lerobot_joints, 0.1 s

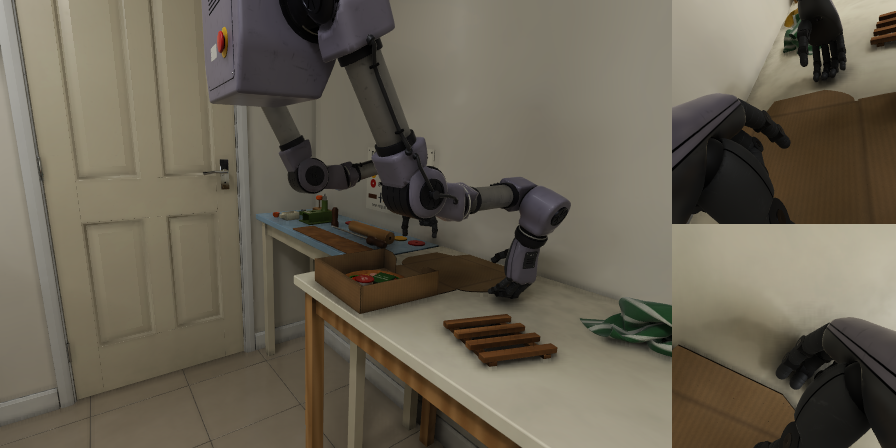R joints 22 0 70 23 -88 99, 542 -172 53, 14 85 -51, -8 -50 -86, 60, tips 15 9 124, 24 84 125, 5 84 126, -14 85 122, -36 85 110. L joints 19 -6 84 34 -87 -53, 518 101 102, -9 -16 -98, -49 86 -9, 54, tips 15 1 124, 25 -93 126, 5 -43 74, -11 -40 66, -27 -38 60. Torso joints 571. Base. Camera -250 -736 370, 48 85 -22, 87 -49 2
{"right_j1.pos": 22.3, "right_j2.pos": 0.2, "right_j3.pos": 69.6, "right_j4.pos": 22.5, "right_j5.pos": -88.1, "right_j6.pos": 99.3, "right_grip.pos": 62, "right_thumb_x.pos": 15.1, "right_thumb_y.pos": 9.5, "right_thumb_z.pos": 124.3, "right_index_x.pos": 23.9, "right_index_y.pos": 84.0, "right_index_z.pos": 125.1, "right_middle_x.pos": 5.0, "right_middle_y.pos": 84.2, "right_middle_z.pos": 125.6, "right_ring_x.pos": -14.2, "right_ring_y.pos": 84.8, "right_ring_z.pos": 121.9, "right_little_x.pos": -36.0, "right_little_y.pos": 84.9, "right_little_z.pos": 109.8, "left_j1.pos": 18.9, "left_j2.pos": -5.9, "left_j3.pos": 84.4, "left_j4.pos": 34.5, "left_j5.pos": -86.6, "left_j6.pos": -53.3, "left_grip.pos": 56, "left_thumb_x.pos": 14.8, "left_thumb_y.pos": 0.7, "left_thumb_z.pos": 124.4, "left_index_x.pos": 24.7, "left_index_y.pos": -93.2, "left_index_z.pos": 125.7, "left_middle_x.pos": 5.0, "left_middle_y.pos": -43.2, "left_middle_z.pos": 74.2, "left_ring_x.pos": -11.3, "left_ring_y.pos": -40.2, "left_ring_z.pos": 65.8, "left_little_x.pos": -27.1, "left_little_y.pos": -37.9, "left_little_z.pos": 59.9, "t1.pos": 571.1, "forward.pos": 0.0, "left.pos": 0.0, "turn_left.pos": 0.0}

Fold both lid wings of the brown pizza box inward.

{"right_j1.pos": 23.1, "right_j2.pos": -1.8, "right_j3.pos": 68.1, "right_j4.pos": 16.5, "right_j5.pos": -88.3, "right_j6.pos": 99.0, "right_grip.pos": 62, "right_thumb_x.pos": 15.2, "right_thumb_y.pos": 9.4, "right_thumb_z.pos": 124.3, "right_index_x.pos": 23.5, "right_index_y.pos": 84.2, "right_index_z.pos": 125.1, "right_middle_x.pos": 5.0, "right_middle_y.pos": 84.9, "right_middle_z.pos": 125.7, "right_ring_x.pos": -14.5, "right_ring_y.pos": 84.4, "right_ring_z.pos": 121.5, "right_little_x.pos": -36.1, "right_little_y.pos": 84.8, "right_little_z.pos": 109.9, "left_j1.pos": 11.5, "left_j2.pos": -4.8, "left_j3.pos": 93.9, "left_j4.pos": 38.5, "left_j5.pos": -85.0, "left_j6.pos": -37.9, "left_grip.pos": 56, "left_thumb_x.pos": 15.3, "left_thumb_y.pos": 0.3, "left_thumb_z.pos": 124.4, "left_index_x.pos": 24.6, "left_index_y.pos": -92.9, "left_index_z.pos": 125.7, "left_middle_x.pos": 5.0, "left_middle_y.pos": -43.3, "left_middle_z.pos": 74.3, "left_ring_x.pos": -11.3, "left_ring_y.pos": -40.2, "left_ring_z.pos": 65.7, "left_little_x.pos": -27.1, "left_little_y.pos": -37.9, "left_little_z.pos": 60.0, "t1.pos": 571.1, "forward.pos": 0.1, "left.pos": 0.0, "turn_left.pos": 0.0}
